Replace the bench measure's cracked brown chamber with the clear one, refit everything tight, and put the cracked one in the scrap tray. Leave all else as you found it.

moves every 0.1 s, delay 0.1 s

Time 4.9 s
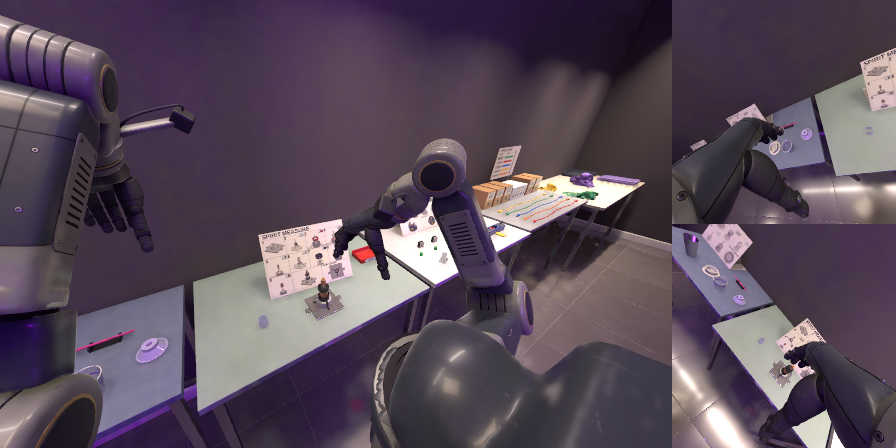C527 R514571345500600499423500564096t515488623i521606624m504606625r487607622l472604602e578582327 L419546330500600500577500437096t515512623i521394624m504394625r487393622l472396602e442555265 E450526

B513452498
B514449498
B515446499
B515444498
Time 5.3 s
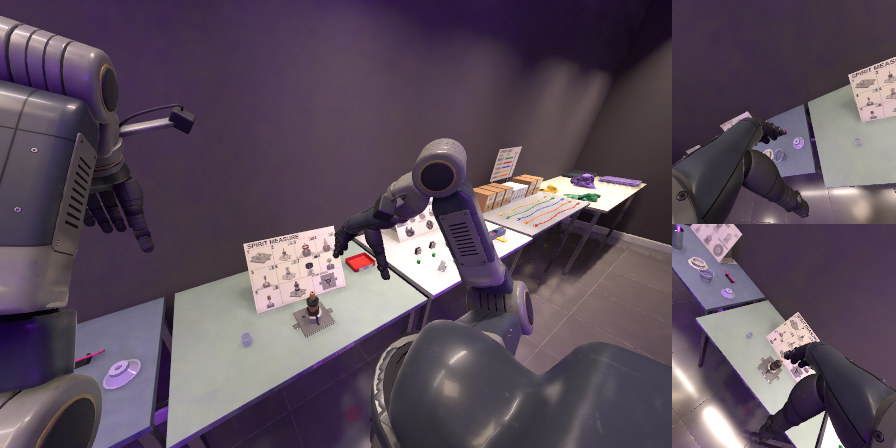C527 R514571345500600499423500564096t515488623i521606624m504606625r487607622l472604602e578582327 L419546330500600500577500437096t515512623i521394624m504394625r487393622l472396602e442555265 E450526

B516442498
B516441498
B516441498
B516441498
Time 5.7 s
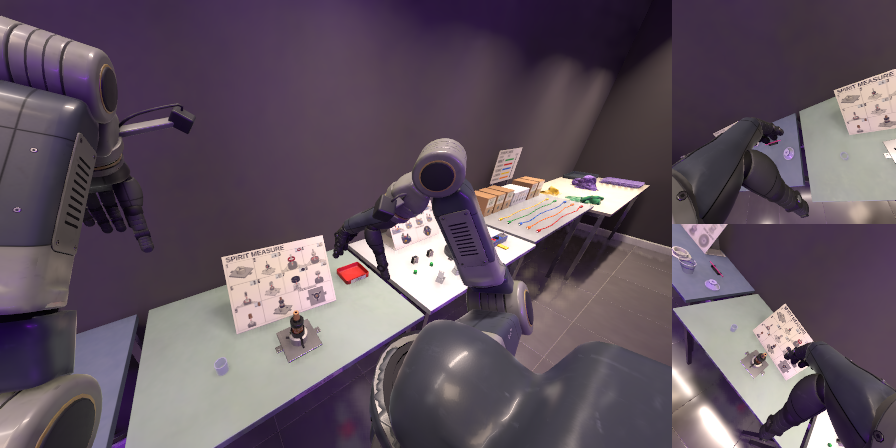C527 R514571345500600499423500564096t515488623i521606624m504606625r487607622l472604602e578582327 L419546330500600500577500437096t515512623i521394624m504394625r487393622l472396602e442555265 E450526

B516441498
B516441498
B516442498
B516444498
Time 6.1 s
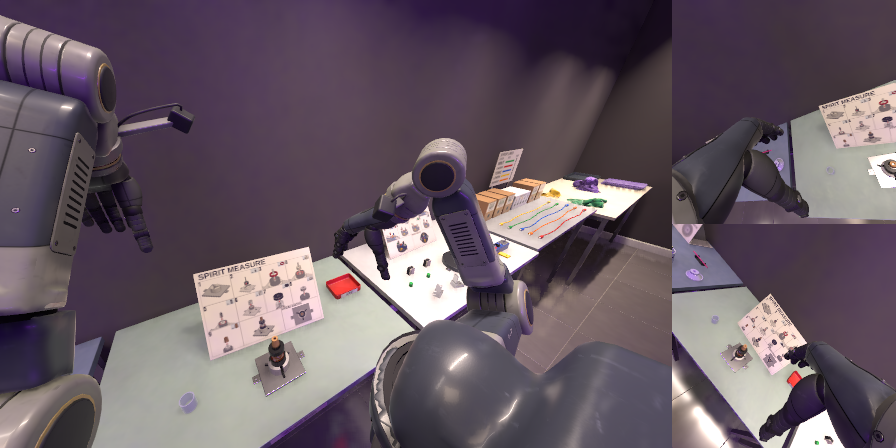C527 R513571345500600499423500564096t515488623i521606624m504606625r487607622l472604602e579582330 L419546330500600500577500437096t515512623i521394624m504394625r487393622l472396602e443555268 E450526

B515446499
B514448499
B514450498
B513453498
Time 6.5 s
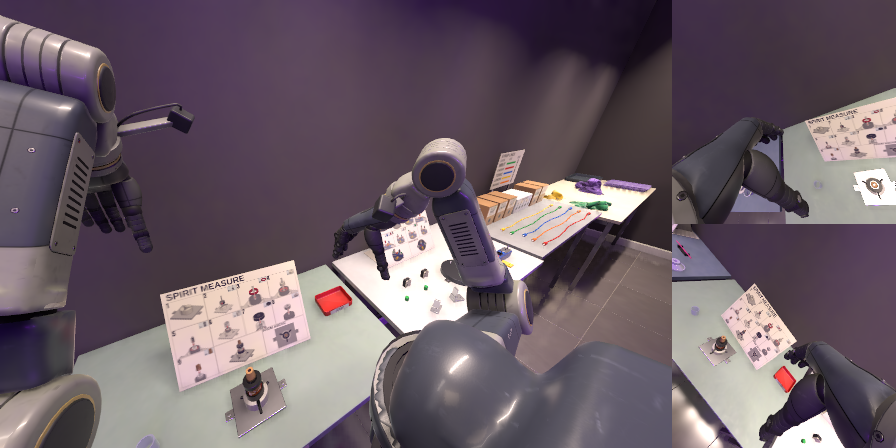C527 R513571344500600499423500564096t515488623i521606624m504606625r487607622l472604602e578582326 L419546330500600500577500437096t515512623i521394624m504394625r487393622l472396602e441555264 E450526

B512456499
B511460499
B510464499
B508469499
